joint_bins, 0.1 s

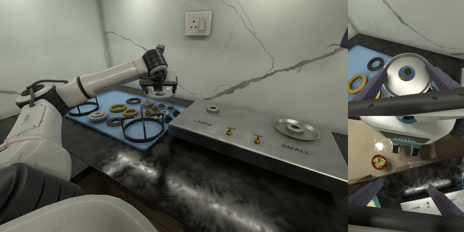R joints 159 -5 -111 51 -20 115 -120, 304 27 353, 0 0 -100, 0 100 0, 128. L joints 119 88 -103 104 -135 85 67, 476 659 114, 45 66 -60, 83 -56 0, 109. Torso joints 217. Base. Head 54 29. Camera 124 73 353, 52 71 -48, 81 -59 0

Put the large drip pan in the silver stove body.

128 128 128 128 128 128 128 255 142 122 114 134 132 128 130 224 128 128 128 128 128 128
